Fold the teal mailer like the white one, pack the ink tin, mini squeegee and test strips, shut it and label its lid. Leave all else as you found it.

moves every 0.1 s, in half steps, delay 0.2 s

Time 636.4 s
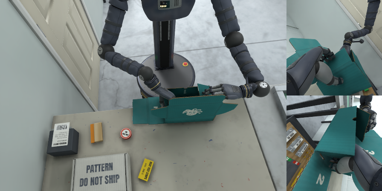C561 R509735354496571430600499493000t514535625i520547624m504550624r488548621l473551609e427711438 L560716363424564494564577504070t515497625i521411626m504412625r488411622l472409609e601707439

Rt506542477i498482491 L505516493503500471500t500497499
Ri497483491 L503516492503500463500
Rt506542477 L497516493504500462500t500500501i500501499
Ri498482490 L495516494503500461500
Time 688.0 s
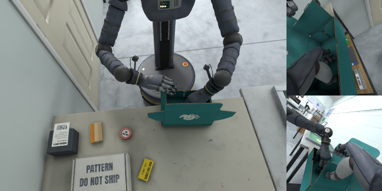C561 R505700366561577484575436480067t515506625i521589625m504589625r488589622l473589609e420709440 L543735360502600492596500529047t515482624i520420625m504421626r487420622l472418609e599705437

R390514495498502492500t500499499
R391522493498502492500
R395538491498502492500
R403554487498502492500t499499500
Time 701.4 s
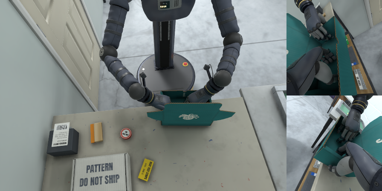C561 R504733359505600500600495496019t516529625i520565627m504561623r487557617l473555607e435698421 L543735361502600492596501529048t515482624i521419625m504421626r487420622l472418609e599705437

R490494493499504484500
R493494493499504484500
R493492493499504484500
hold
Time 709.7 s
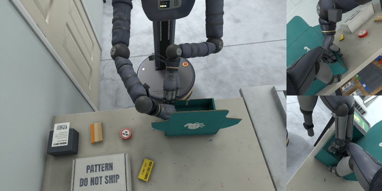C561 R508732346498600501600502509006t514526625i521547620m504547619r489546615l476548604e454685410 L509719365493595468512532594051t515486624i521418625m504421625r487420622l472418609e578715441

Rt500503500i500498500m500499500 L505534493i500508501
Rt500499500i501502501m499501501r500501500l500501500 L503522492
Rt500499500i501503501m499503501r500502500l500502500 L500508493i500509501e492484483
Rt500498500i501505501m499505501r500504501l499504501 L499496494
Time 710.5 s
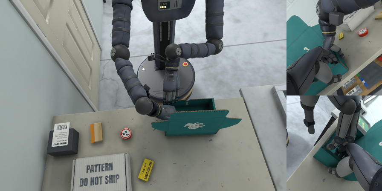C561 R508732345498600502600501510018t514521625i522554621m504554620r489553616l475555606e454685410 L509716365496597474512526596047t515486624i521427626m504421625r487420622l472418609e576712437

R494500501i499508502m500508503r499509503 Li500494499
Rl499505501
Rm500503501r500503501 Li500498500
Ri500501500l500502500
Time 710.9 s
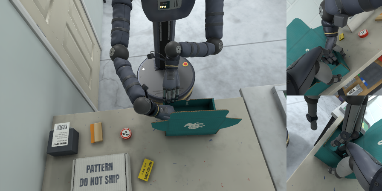C561 R507732345499600502600501510029t515524625i521568625m504567625r488568621l473570609e453685410 L509714365497597475512525596050t515486624i521421625m504421625r487420622l472418609e575711437

R497500501r500501500l500501500
R494498498t500501500
R494498498499498502500
R497500501
R499500502500500500500
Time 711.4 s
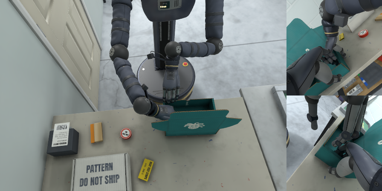C561 R506732345498600502600501510030t515524625i521568625m504569625r488569622l472571609e453685410 L509714365497597475512525596050t515486624i521421625m504421625r487420622l472418609e575711437

hold
R500500500
L529498500
L573494499500504500500
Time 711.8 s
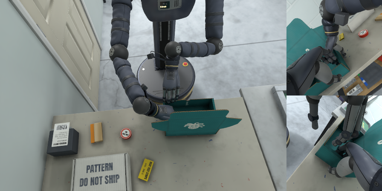C561 R505732345498600501599502510029t515525625i521568625m504569625r488569622l472571609e452685410 L509714365497597475512526596050t515486624i521421625m504421625r487420622l472418609e575711437

L589492493502514497500e588492507
L577494487505526493500e587476497
R500480500 L554496481506534492500e571472493
R497448501 L536498479507536493500e553472493
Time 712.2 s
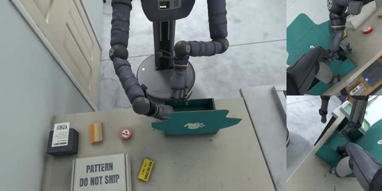C561 R506732345498600501599502510029t515525625i521568625m504569625r488569622l472571609e452685410 L522713364497597476519524595050t515486624i521421625m504421625r487420622l472418609e591709438

R497422501 L529498479507536493500
R499416502500502500500 L526500479506536492500
R489430498499510497500 L525500481506536492500
R473448494502524494500 L525500481506536492500
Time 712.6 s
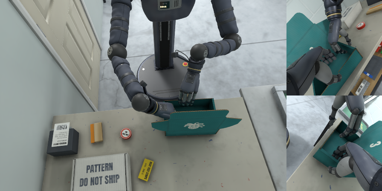C561 R505720345498600501599502510029t515525625i521568625m504569625r488569622l472571609e450681409 L530713360497598481545518588050t515486624i521421625m504421625r487420622l472418609e600703436

R460466492504532491500 L524500480507536493500
R454478493502536489500 L524500480507536493500
R456482494501536491500 L524500480506536492500
R458482493501536491500 L525500481506536492500
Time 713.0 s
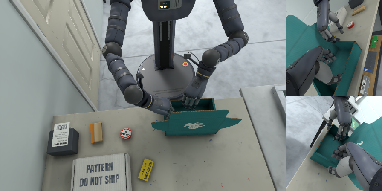C561 R500710344503600502600497492029t515525625i521568625m504569625r488569622l472571609e441682411 L536713356499599487567511573050t515486624i521421625m504421625r487420622l472418609e604697432

R460484492502536489500 L525500481506538492500
R457486492502536489500 L524500480506538492500
R457484492501534491500 L524510480507536490500
R458484491501534491500 L524522480507536490500
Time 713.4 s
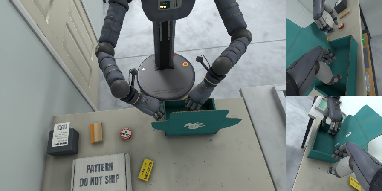C561 R492707342510599502595491469029t515525625i521568625m504569625r488569622l472571609e434685414 L541713352501600491583504556050t515486624i521421625m504421625r487420622l472418609e604692429

R462484484501536491500 L517548485505528493500
R470488477500536490500 L509578494
R479492464500536490500e485500507 L503592499
R487496452500536490500 L502582501500500500500
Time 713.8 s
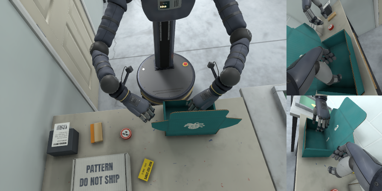C561 R483703339518598499581485443029t515525625i521568625m504569625r488569622l472571609e425687420 L545720348505600495595497532050t515486624i521421625m504421625r487420622l472418609e599689425

R493496442498534489500 L500564500
R497498440495534489500 L500550500
R510498444497532491500 L500530500
R529500450496528492500 L506530502
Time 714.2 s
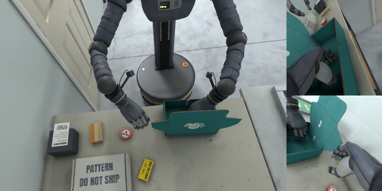C561 R480702328525597493562478424029t515525625i521568625m504569625r488569622l472571609e427687418 L545735348504600494595498532049t515486624i521422625m504421625r487420622l472418609e597694427

R550504466498520496500 Li500496501
R562506494
R549504524500502500500 Li500494501
R521504548 Li500494502
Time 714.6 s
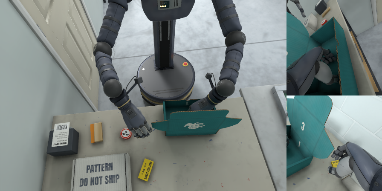C561 R487701320527595486546474415029t515525625i521568625m504569625r488569622l472571609e433687416 L545735348503600493595499532049t515486624i521424624m504421625r487420622l472418609e597694428

R508504559 Li500494502
R515504559 Li500493502
R536502546500500500500i500499500
R555502533498500503500 Li500491501
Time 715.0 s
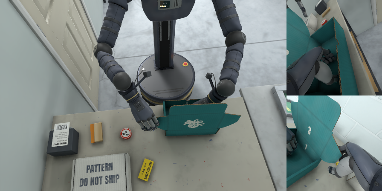C561 R492701331527595485546474415030t515525625i521570625m504569625r488569622l472571609e428693421 L545735348503600493595500532048t515486624i521424625m504421625r487420622l472418609e597694428

R566504514489500505500i501498500 Li500490501
R569506494479502505500i501499500
R563510482475510505500 Li500489501
R555510480476520503500
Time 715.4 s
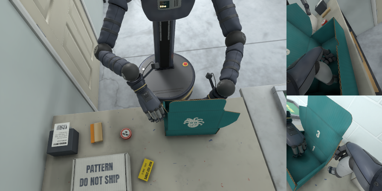C561 R501701337525595481545471416029t515525625i520568625m504569625r488569622l472571609e430695422 L545735348502600493595500532049t515486624i521424625m504421625r487420622l472418609e597694428

R540510477481528504500 Li500488501
R531508480484532501500i501502501
R525508481487534501500 Li501488501
R524508480489536502500i501502500
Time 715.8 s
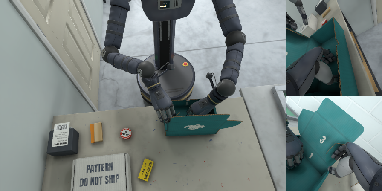C561 R511702334519591462534458416028t515525625i521567625m504568625r488569622l472571609e439701422 L545735348502600493595500532049t515486624i521422625m504421625r487420622l472418609e597694428

R524508473487534501500m500502500
R524508465483532500500 Li501488501
R519510469486524500500i500503501
hold
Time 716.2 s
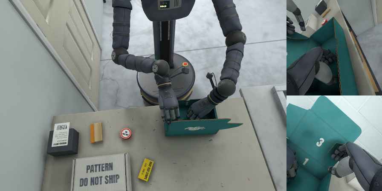C561 R516702329507586449510448415028t515525625i522568625m504568625r488569622l472571609e454706423 L545735348502600493595500532050t515486624i521422625m504421625r487420622l472418609e597694428

L500530500i500488501
Ri499502500m500502501
hold
hold
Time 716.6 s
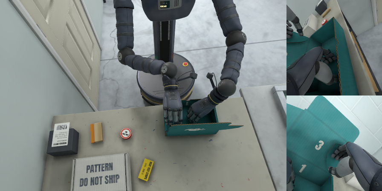C561 R517703327503583444504444417029t515525625i522569626m504569625r488569622l472571609e457706423 L545735348502600493595500532050t515486624i521422626m504421625r487420622l472418609e597694428

R492504504504498501500i500501500 Li501487500
R481502524511492502500e465500505
R476502542516484501500
R476504549518480502500m500499500 Li500487500
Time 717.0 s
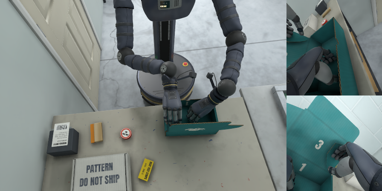C561 R517702329503584446505446416030t515525625i521570626m504570626r488569622l472571609e457706423 L545735348502600493595500532050t515486624i521422626m504421625r487420622l472418609e597694428

R482506548518478502500
R490508544518476502500i501500500 Li500486500
R493510542518476505500i500499500
R496510541518476505500
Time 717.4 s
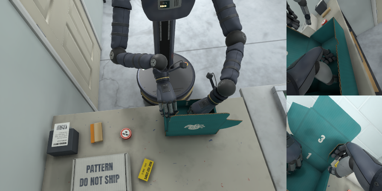C561 R512703341509590458520457412030t515525625i521570626m504569626r488569622l472571609e445707425 L545735348502600493595500532050t515486624i521422625m504421625r487420622l472418609e597694428

R497508529513480502500 Li500486500
R498506511507490500500
hold
Li501485500
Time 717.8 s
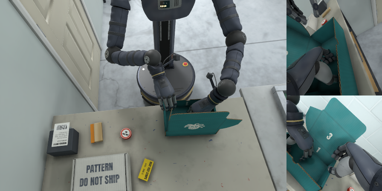C561 R512704349512594467533465412029t515525625i521569626m504569626r488569622l472571609e440706426 L545735348502600493595500532050t515486624i521421625m504421625r487420622l472418609e597694428

Li501485501
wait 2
R498506489
R499508487
R498508489
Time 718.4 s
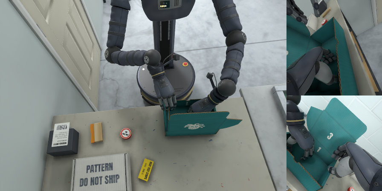C561 R512704349512594468533465412029t515525625i521569626m504569626r488569621l472571609e440706426 L546735348502600493595500532050t515486624i521421626m504421625r487420622l472418609e597694428

Li500485500
Rr500501500
hold
R502506494502498501500t500496500i500504500m500504500r500504500l500504500 L500526500t500495500i500498500m500504500r500505500l500505500
R507510493504486505500t500490500i500510500m500510500r500510500l500509500 L500510500t500490500i500503500m500510500r500510500
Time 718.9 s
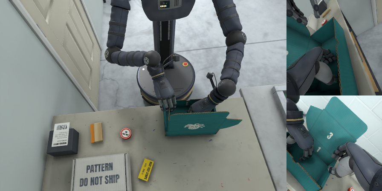C561 R512704348512594468533465412029t515525625i521569626m504569626r488569621l472571609e440706426 L546735348502600493595500532050t515486624i521421626m504421625r487420622l472418609e597694428

R513516492508472510500r500511500 L499484497t500495500i500505500r500505500l500505500
R515518493508466513500m500508500r500510500l500506500 L501446498t500496500m500504500r500505500l500505500
R516514499508466513500m500504499r500506500l500503500 L503408499t500497500i500506500m500502500r500503500l500505500
R516512501508466513500 L515396503500498500500i500506500
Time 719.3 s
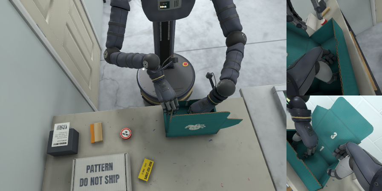C561 R514707347511596474549472418048t515516625i521579626m504579626r487580621l472580609e439703424 L545731348505600495595497532036t515479624i521425626m504430625r487427622l472425609e598692427

R519512501508466513500m500500499 L535404502501496503500t500496499i500503499
R520516499508466513500m500499500 L569432499502492508500t501485496i500508498m500505499
R517516497508468513500r501500500 L596456498503488514500t500496499i500503499m500501500
R517516497508468513500r500498500 L609470497504484515500t501491498i500506499m500502499
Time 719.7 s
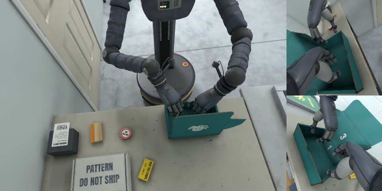C561 R517710347507598482570482431050t515515625i521579626m504581625r487583621l472582609e440697419 L553711348502600495594500535026t515472623i521432625m504432625r487430622l472428609e604685426

R518514498508466513500r500497500 L607474493506482516500t499508502i500497501m500498501e551484521
R517514500509466511500m500499500 L602476482505476518500
R516518499509466511500 L595478471505472518500
R516524499508466513500 L581482463505468518500
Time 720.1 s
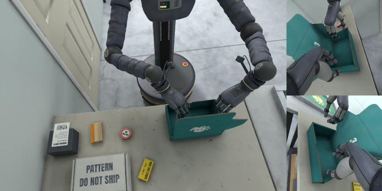C561 R521713347501599489586493450050t515515625i521579626m504580625r488581621l472582609e445692415 L575705346491600497587510548025t515472623i521433625m504432625r487430622l472428609e615683430

R516538499508470513500 L565486457503466517500
R510564500504480508500 L541490448501466513500
R504584498502490504500 L518496442498464511500
R500584500 L503498439496464509500
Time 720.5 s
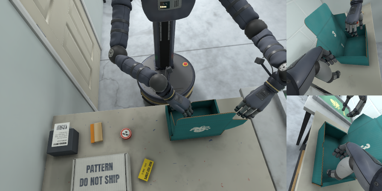C561 R523720347495600494595502468049t515515625i521579626m504579625r488580621l472582609e450689412 L588702339480598497574517565029t515475624i521431625m504431625r487430622l472428609e616680430

R500570500 L499498438496464509500
R502552501 L486498442496468509500
R499538502 L471500454497472508500
R494536501 L446502476498484503500
